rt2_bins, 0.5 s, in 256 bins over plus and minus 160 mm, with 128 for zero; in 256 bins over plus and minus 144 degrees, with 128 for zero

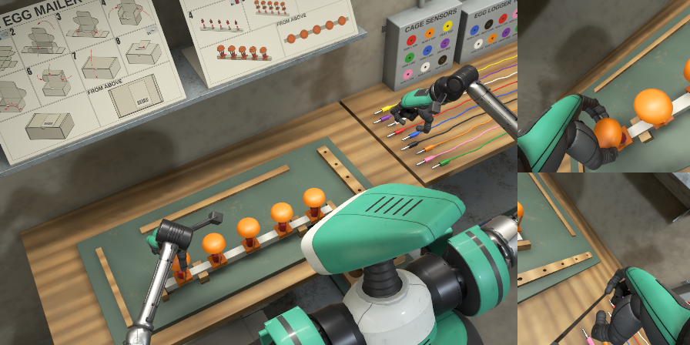R 529 -397 182, 1 2 -100, 90 43 2, 18, tips 17 24 107, 17 70 108, 6 44 74, -10 40 66, -21 39 59. L 503 300 127, -3 2 -100, -100 -2 3, 48, tips 15 -14 124, 24 -76 125, 5 -77 124, -10 -43 56, -22 -42 51. Base. Camera -423 447 1306, 65 -27 -71, -46 -88 -9

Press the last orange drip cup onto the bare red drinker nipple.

0 128 128 128 128 128 128 207 128 128 128 128 128 128 128 128 128 128 128 128 128 128 128 128 128 129 128 128 128 168 128 128 128 128 128 128 128 128 128 128 128 128 128 128 128 128 128 128
